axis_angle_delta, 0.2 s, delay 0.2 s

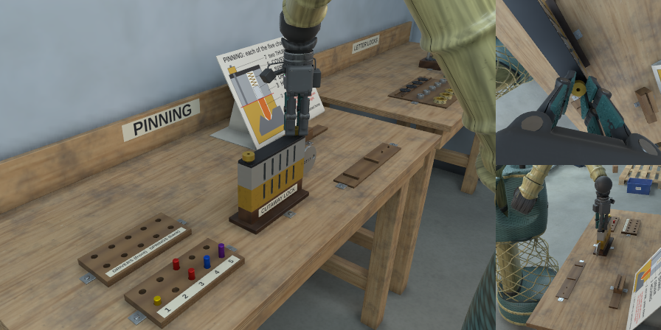R 529 -518 182, -1 0 -100, 38 -93 0, 21. Camera 303 390 564, 32 -83 -46, -94 -35 -1

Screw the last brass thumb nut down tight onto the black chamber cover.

position: 0.1 0.0 0.1; rotation: 0.00 -0.01 1.00 26.1; gripper: 3.5
